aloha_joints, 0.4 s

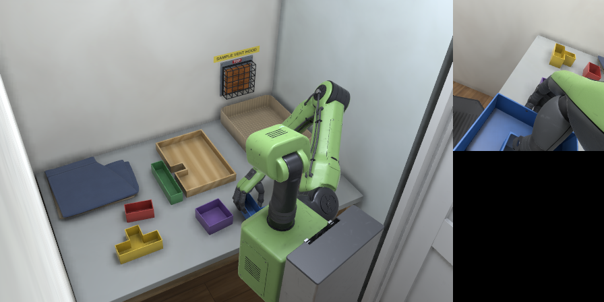R joints -42 133 121 31 82, 343 -210 74, -27 8 -96, 25 97 1, 43, tips 16 17 124, 20 75 125, 3 75 125, -12 75 121. Torso joints 597. Base. Camera -426 626 1305, 56 -51 -65, -66 -75 2
[-0.741, 2.318, 2.110, 0.548, 1.426, 0.44, 0.016, 0.017, 0.124, 0.020, 0.075, 0.125, 0.003, 0.075, 0.125, -0.012, 0.075, 0.121, 0.597, 0.000, 0.000, 0.000]

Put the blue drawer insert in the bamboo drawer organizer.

[-0.637, 2.346, 2.060, 0.763, 1.552, 0.29, 0.019, 0.058, 0.110, 0.020, 0.051, 0.119, 0.004, 0.061, 0.121, -0.012, 0.069, 0.121, 0.594, 0.000, 0.000, 0.000]
